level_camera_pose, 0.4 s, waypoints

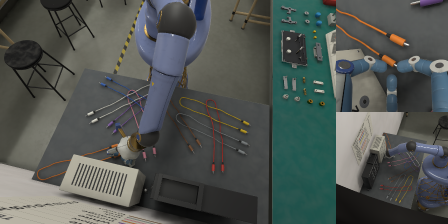R -180 791 148, -51 85 -8, 84 52 13, 19, tips 0 -18 133, 15 9 133, -15 8 133. Base. Camera 809, 2 92 39, 100 -2 0
R455698287449585492584552513019t500500500i500500500m500500500 B500500500

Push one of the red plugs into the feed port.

R454698287448585491583553515019i501501500
